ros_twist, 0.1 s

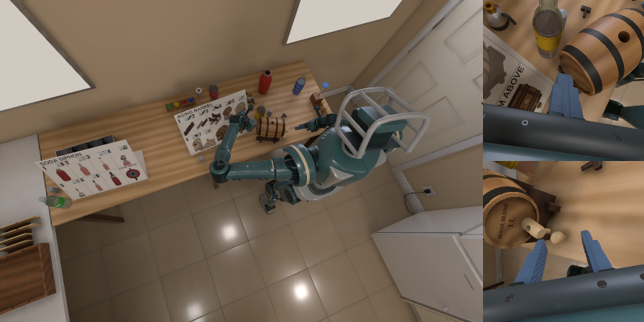R 325 -54 105, 35 56 -75, 26 -83 -50, 48. L 426 229 177, 20 -59 -78, -95 -32 -1, 0. Base. Camera -90 590 1380, 25 -17 -95, -36 -93 7

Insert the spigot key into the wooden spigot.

right_twist: {linear: {x: 0.070, y: -0.042, z: -0.030}, angular: {x: 0.07, y: 0.89, z: -0.84}}
right_gripper: {position: 0.048}
left_twist: {linear: {x: 0.000, y: 0.000, z: 0.000}, angular: {x: 0.00, y: 0.00, z: 0.00}}
left_gripper: {position: 0.000}
cmd_vel: {linear: {x: 0.000, y: 0.000}, angular: {z: 0.00}}
